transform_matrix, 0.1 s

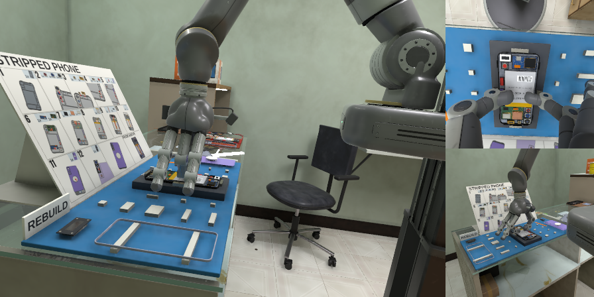R 476 201 42, 0 0 -100, -27 96 0, 18, tips 0 -23 158, 30 123 158, 0 19 159, -30 123 158. Base. Camera 192 749 240, 34 -92 -21, -93 -37 10
matrix: -0.963 -0.268 -0.002 0.476 -0.268 0.963 0.003 0.201 0.001 0.004 -1.000 0.042; gripper: 0.018; thumb: 0.000 -0.023 0.158; index: 0.030 0.123 0.158; middle: 0.000 0.019 0.159; ring: -0.030 0.123 0.158
base: 0.000 0.000 0.000

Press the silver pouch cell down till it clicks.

matrix: -0.963 -0.268 -0.002 0.474 -0.268 0.963 0.003 0.200 0.001 0.004 -1.000 0.041; gripper: 0.020; thumb: 0.000 -0.023 0.157; index: 0.030 0.125 0.157; middle: 0.000 0.021 0.160; ring: -0.030 0.125 0.157
